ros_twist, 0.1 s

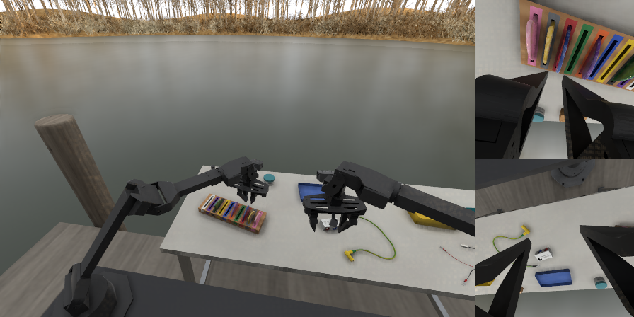R 292 -182 1040, 3 -5 -100, -7 100 -5, 66. L 464 59 943, 19 -6 -98, 27 96 -1, 20. Camera -119 14 1526, 83 13 -55, 16 -99 0

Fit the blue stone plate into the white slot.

right_twist: {linear: {x: 0.000, y: 0.000, z: 0.000}, angular: {x: 0.00, y: 0.00, z: 0.00}}
right_gripper: {position: 0.066}
left_twist: {linear: {x: 0.006, y: 0.001, z: -0.049}, angular: {x: 0.03, y: 0.06, z: -0.01}}
left_gripper: {position: 0.020}
